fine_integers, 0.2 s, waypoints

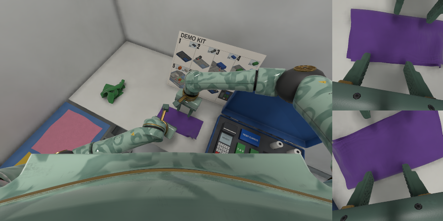R 395 -92 68, -14 9 -99, 56 83 -1, 52. L 323 -10 67, 43 -26 -87, -54 -84 -2, 61. Base. Head 0 63. Camera 96 0 671, 45 0 -89, 0 -100 0
39529,-9223,6800,-8771,-28424,-667,5227,32257,-1043,6727,27981,-8219,7515,6067,0,0,0,-12,11001

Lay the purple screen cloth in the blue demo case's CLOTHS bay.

39912,-8980,4205,-7549,-28790,-579,5227,32204,-3372,4269,28015,-7157,8441,6067,0,4,-1,-16,10996
